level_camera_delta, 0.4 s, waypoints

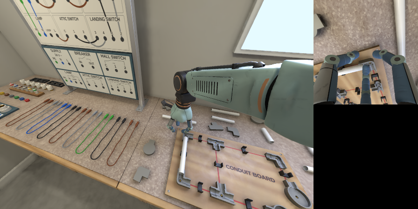R 105 421 314, 1 100 -1, 91 0 41, 36, tips 0 -25 147, 23 13 147, -23 13 147. Base. Camera 483, 0 65 76, 100 0 0

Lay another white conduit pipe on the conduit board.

R500497592500424500501t500501500i501501500m500500500 B500500500
